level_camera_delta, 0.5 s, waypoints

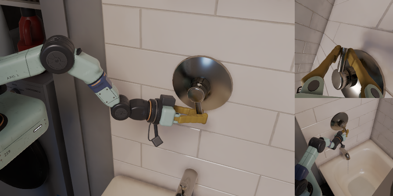R 149 458 667, 96 22 15, -19 18 96, 16. Camera 1366, 0 51 86, 100 -1 0

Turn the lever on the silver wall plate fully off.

R479502508514503513484
